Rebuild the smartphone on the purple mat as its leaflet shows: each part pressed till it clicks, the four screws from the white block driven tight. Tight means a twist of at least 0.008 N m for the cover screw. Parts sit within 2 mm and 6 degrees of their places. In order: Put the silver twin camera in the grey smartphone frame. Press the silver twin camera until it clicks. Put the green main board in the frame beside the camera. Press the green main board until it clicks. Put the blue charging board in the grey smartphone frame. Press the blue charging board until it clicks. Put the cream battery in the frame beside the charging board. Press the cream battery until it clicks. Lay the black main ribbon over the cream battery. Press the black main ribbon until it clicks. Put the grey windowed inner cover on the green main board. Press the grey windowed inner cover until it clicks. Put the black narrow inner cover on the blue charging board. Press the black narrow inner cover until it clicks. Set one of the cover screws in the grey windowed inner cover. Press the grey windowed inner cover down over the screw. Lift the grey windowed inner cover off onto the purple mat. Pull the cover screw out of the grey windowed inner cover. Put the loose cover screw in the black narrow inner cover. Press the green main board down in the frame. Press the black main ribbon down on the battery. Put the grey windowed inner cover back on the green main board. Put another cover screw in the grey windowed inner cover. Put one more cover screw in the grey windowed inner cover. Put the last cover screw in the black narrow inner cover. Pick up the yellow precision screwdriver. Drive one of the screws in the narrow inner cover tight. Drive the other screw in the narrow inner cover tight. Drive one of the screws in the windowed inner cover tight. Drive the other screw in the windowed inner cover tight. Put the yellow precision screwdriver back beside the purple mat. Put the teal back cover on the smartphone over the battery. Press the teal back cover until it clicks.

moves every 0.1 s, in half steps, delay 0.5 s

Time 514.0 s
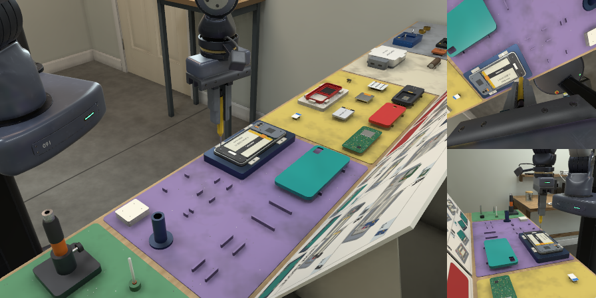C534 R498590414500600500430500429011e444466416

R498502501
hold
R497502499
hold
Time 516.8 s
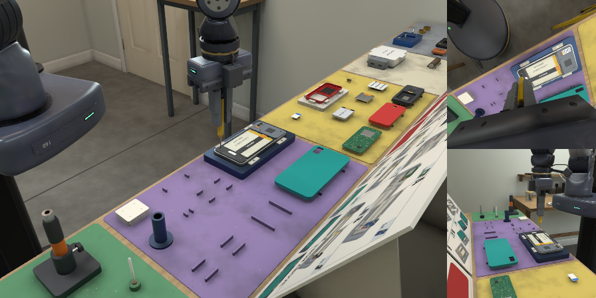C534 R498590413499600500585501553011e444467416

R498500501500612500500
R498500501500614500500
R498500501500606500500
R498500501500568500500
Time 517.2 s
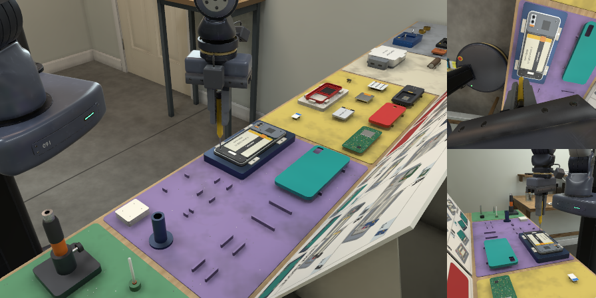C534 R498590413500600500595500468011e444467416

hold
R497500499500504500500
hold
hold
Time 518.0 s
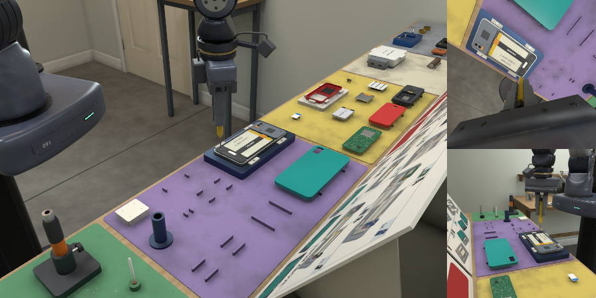C534 R498590413500600500518500402011e444467416

R499496498500408500500
R499498498500390500500
R501498497500384500500
R501500497500386500500
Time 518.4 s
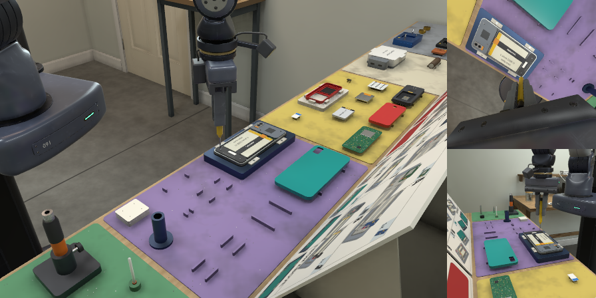C534 R497590413500600500519500402011e444467416

R501500497502386499500
R499498498502386499500
R500498500500386500500
R500498500500386500500
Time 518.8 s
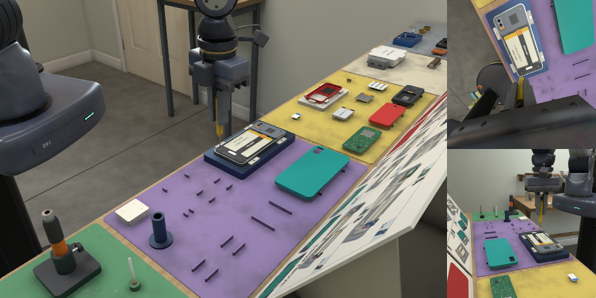C534 R498590413499600500577500437011e443466416

R500498500500384500500
R500500500500384500500
R501500502500384500500
R501498502500386500500
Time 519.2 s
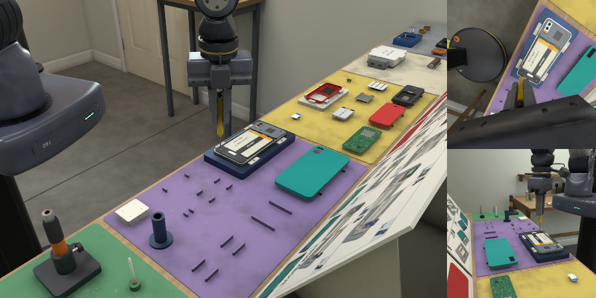C534 R498590412500600500598500518011e444467416

R500498500500384500500
R498498501500386500500
R498500501500386500500
R496500501500384500500
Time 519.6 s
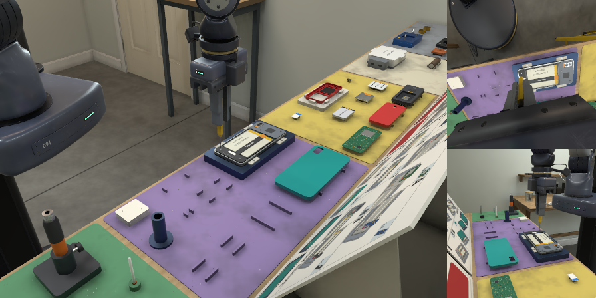C534 R498590413500600500549500587011e444467416

R496498501500386500500
R496498501500384500500
R498498501500384500500
R498498501500386500500
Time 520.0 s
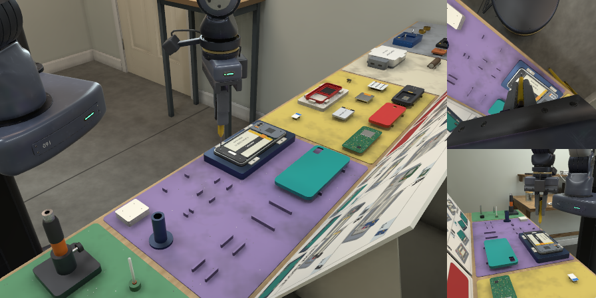C534 R499590413500600500463500593011e444467416

R496498499500386500500
R496500499500384500500
R495500497500386500500
R497498497500384500500
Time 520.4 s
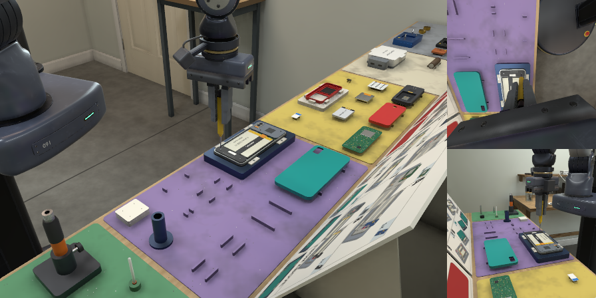C534 R498590414500600500405500531011e444467416

R497498497500392500500
R497498499500434500500
R497498499502478499500
hold
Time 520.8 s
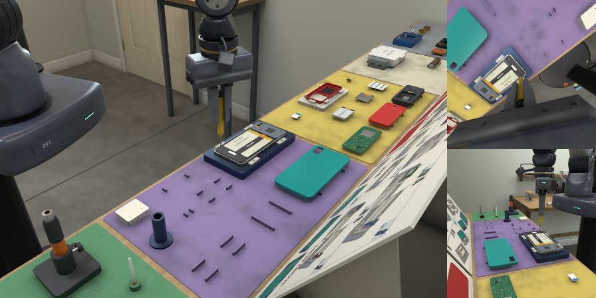C534 R498590414500600500415500447011e444467416

R498500501500500500500
R498500501
hold
R497500499
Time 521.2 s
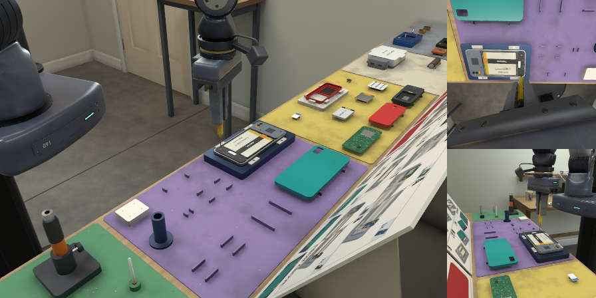C534 R498590413500600500463500407011e444466416

R497502499
hold
hold
R500500500
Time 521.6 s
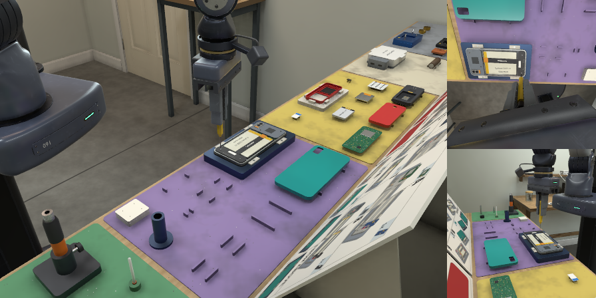C534 R498590413500600500463500407011e444466416

hold
hold
R498500501499548498500
R500502500499596498500
R500502500500612500500
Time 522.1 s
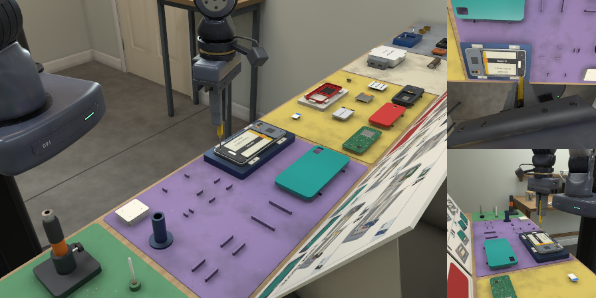C534 R498590413500600500463500407011e444467416

R500500500500614500500
R499500498500616500500
R499502498500614500500
R501502497500616500500
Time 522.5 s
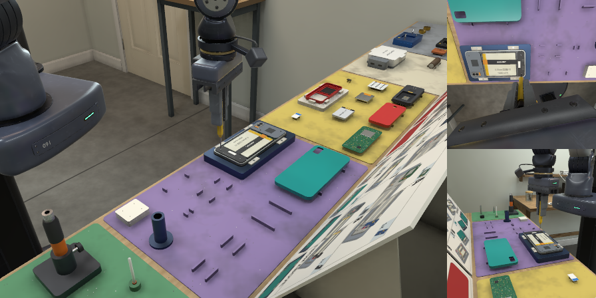C534 R498591414500600500450500414011e444467416

R499500498500614500500
R499500498500616500500
R499502498500616500500
R499500496500614500500
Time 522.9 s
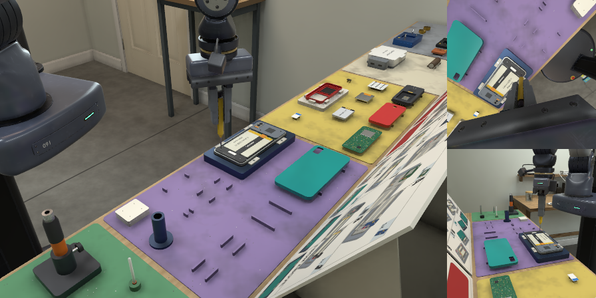C534 R498591414500600500402500482011e444467416

R499500496502616499500
R499500496502616499500
R497500497500616500500
R497500499500614500500
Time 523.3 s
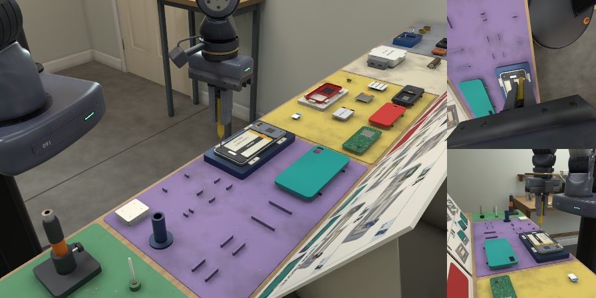C534 R499591413500600500424500565011e444467416

R497500499500616500500
R497500499500612500500
R497500497500614500500
R496500499500614500500
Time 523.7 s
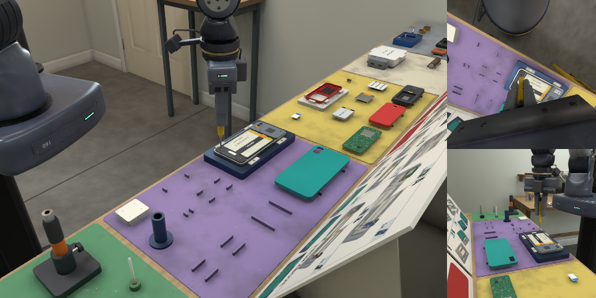C534 R499591413500600500503500600011e444467416

R496500499499616498500
R496500499499614498500
R496500499500616500500
R496500501500614500500
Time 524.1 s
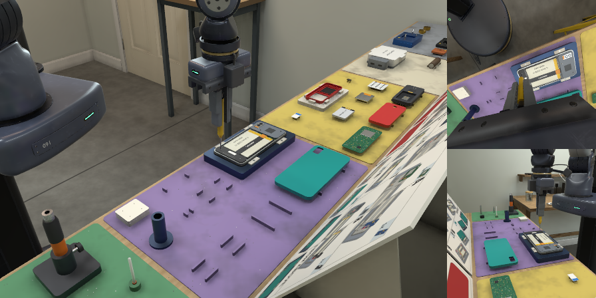C534 R498591413500600500578500562011e444467416

R496500501500614500500
R498500501500616500500
R498500501500608500500
R498500501500564500500
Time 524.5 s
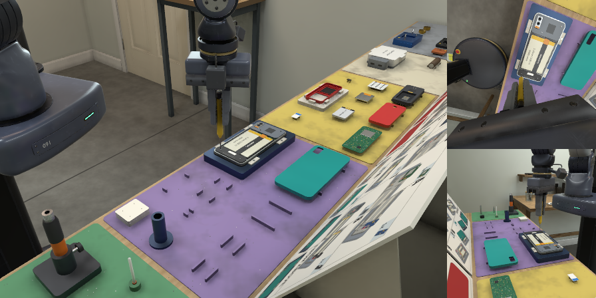C534 R498591413500600500598500479011e444467416

R498500501500524500500
hold
hold
hold
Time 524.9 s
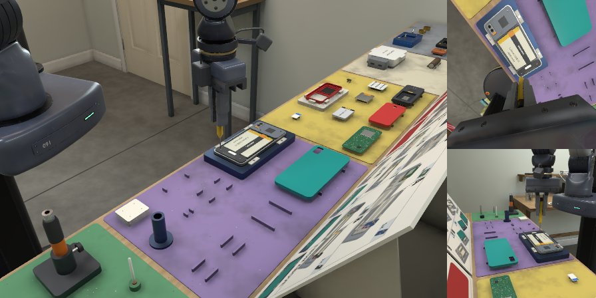C534 R498591413500600500546500411011e444467416

R497498499
R497496499500492500500
R499496498500452500500
R499498498500408500500
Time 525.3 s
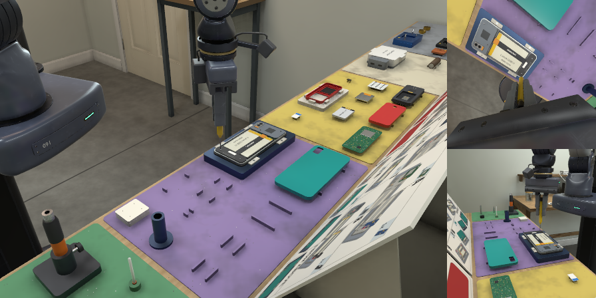C534 R498591413500600500518500402011e444467416

R499498498500390500500
R499498498502386499500
R501498497502384499500
R501500497500384500500
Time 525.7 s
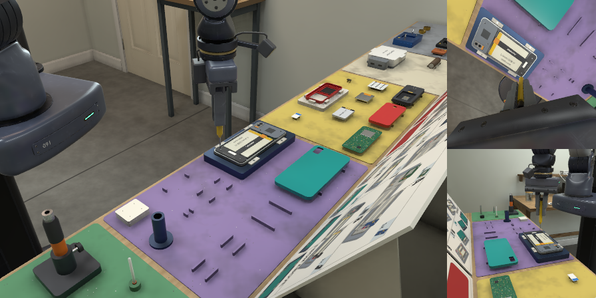C534 R497590413500600500521500402011e444467416

R501500497500386500500
R499498498500386500500
R500498500500386500500
R500498500500384500500
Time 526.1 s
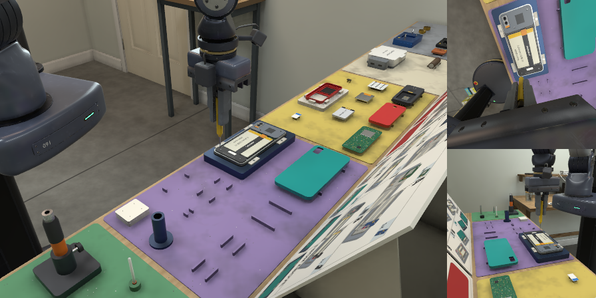C534 R498590413500600500583500445011e444467416

R500500500500384500500
R500500500500386500500
R501498502500386500500
R499498503500384500500
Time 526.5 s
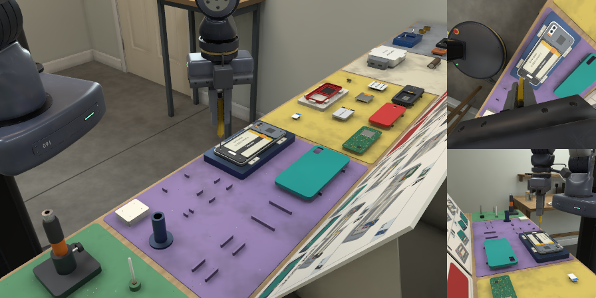C534 R498590412500600500596500529011e444467416

R498498501500386500500
R498498501500388500500
R498500501500386500500
R496500501500384500500
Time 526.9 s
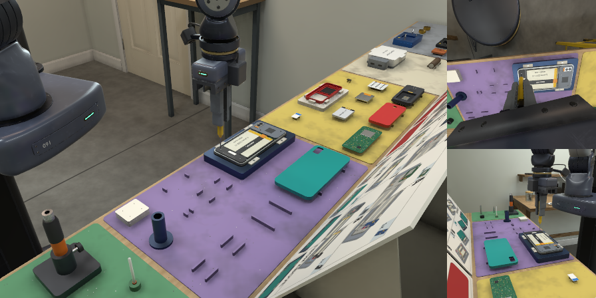C534 R499590413500600500538500592011e444467416

R496498501500386500500
R496498501500384500500
R496498501500384500500
R497498499500386500500
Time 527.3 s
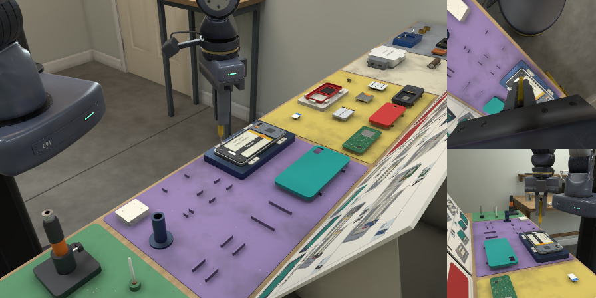C534 R499590413500600500453500588011e444467416

R497500499500386500500
R495500497500384500500
R495498497499386498500
R497498497499394498500
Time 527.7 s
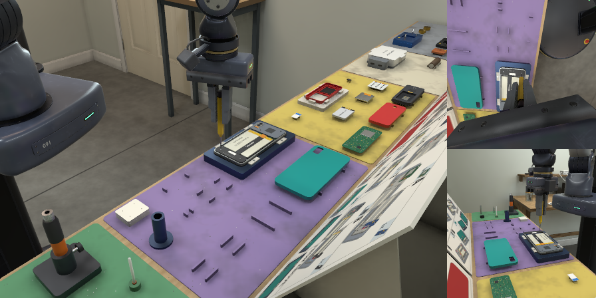C534 R498590414500600500402500520011e444467416

R497498499500432500500
hold
R497500499500496500500
hold
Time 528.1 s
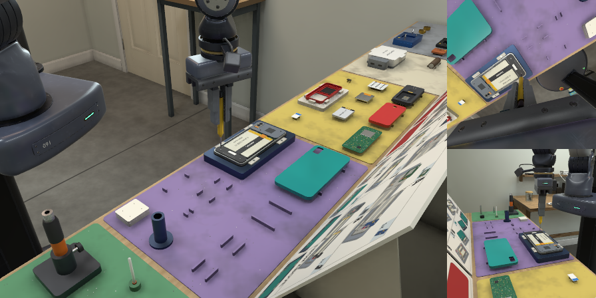C534 R498590414500600500422500437011e444467416

hold
R498500501
R500502500
hold
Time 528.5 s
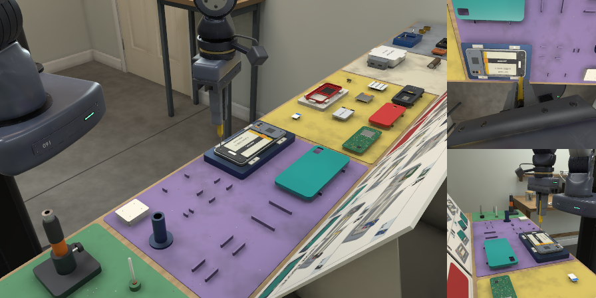C534 R498590413500600500463500407011e443466416

hold
hold
R498502501500550500500
R500502500500598500500
R500500500500612500500
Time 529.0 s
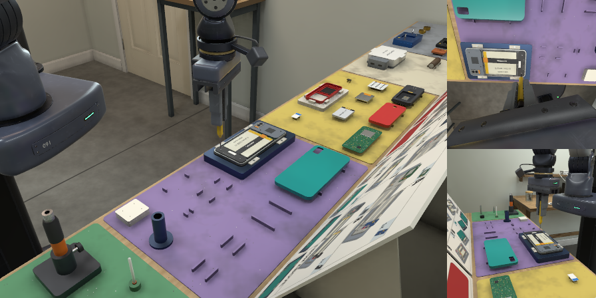C534 R498591413500600500463500407011e444467416

R500502500500614500500
R500502500500616500500
R499500498500614500500
R499500498500616500500
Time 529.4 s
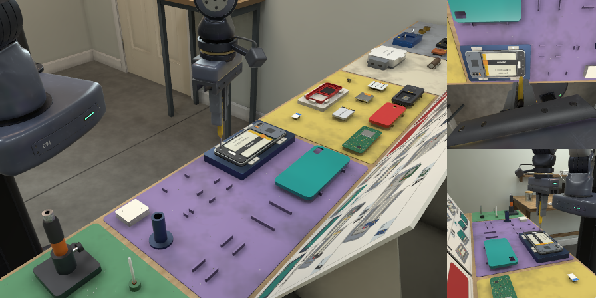C534 R498591414500600500449500414011e444467416

R499502498500616500500
R499502498500616500500
R499500498500612500500
R499500498500614500500
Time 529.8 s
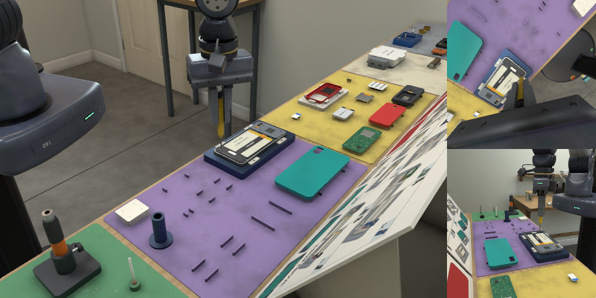C534 R498591414500600500401500483011e444467416

R499502496502614499500
R499500496502614499500
R497500497500616500500
R497500499500618500500
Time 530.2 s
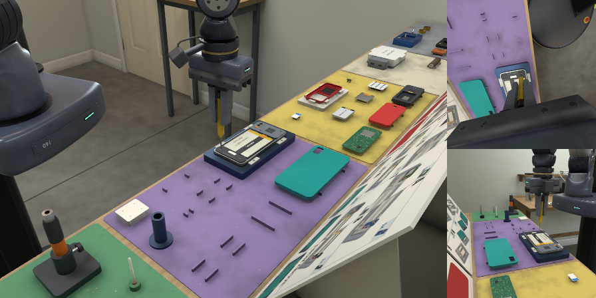C534 R499591413500600500424500565011e444467416

R497500499500614500500
R497500497500614500500
R495500497500614500500
R496500499499614498500
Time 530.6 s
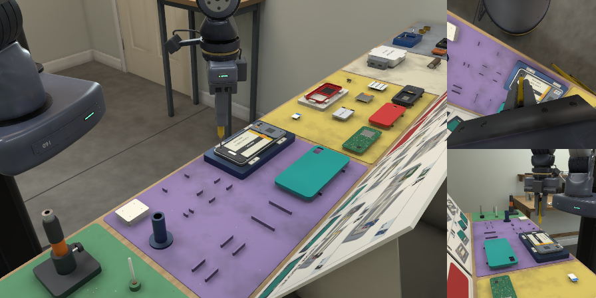C534 R499591413500600500501500600011e444467416

R496500499499614498500
R496500499500614500500
R496500501500614500500
R496500501500616500500
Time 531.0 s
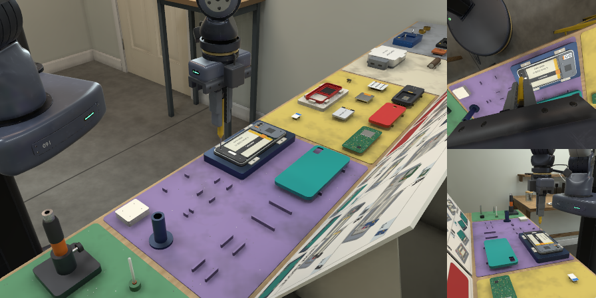C534 R498591413499600500578500562011e444467416

R498500501500616500500
R498500501500616500500
R498500501499608498500
R498500501499566498500
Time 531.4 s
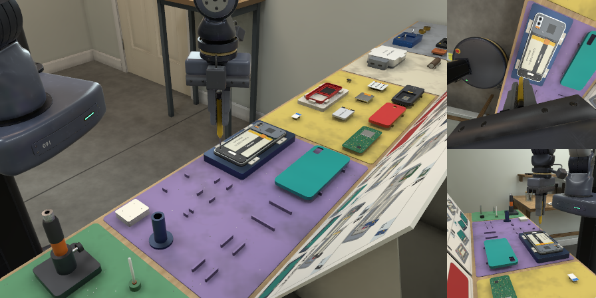C534 R498591413500600500598500480011e444467416

R498500501500522500500
R497500499500504500500
hold
hold
